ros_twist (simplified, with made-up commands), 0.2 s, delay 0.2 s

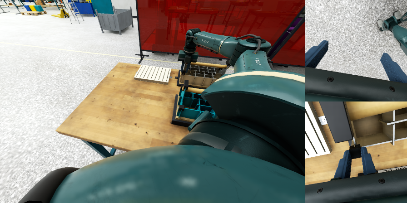R 428 -629 120, 0 0 -100, -81 -59 0, 21. L 300 420 263, 0 0 -100, -63 -78 0, 110. Base. Head -41 48. Camera 89 -52 508, 51 -44 -74, -65 -76 0

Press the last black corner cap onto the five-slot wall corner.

right_twist: {linear: {x: -0.001, y: 0.002, z: -0.042}, angular: {x: 0.00, y: 0.00, z: 0.00}}
right_gripper: {position: 0.000}
left_twist: {linear: {x: 0.000, y: 0.000, z: 0.000}, angular: {x: 0.00, y: 0.00, z: 0.00}}
left_gripper: {position: 0.110}
cmd_vel: {linear: {x: 0.000, y: 0.000}, angular: {z: 0.00}}
head: {pan: 0.00, tilt: 0.00}
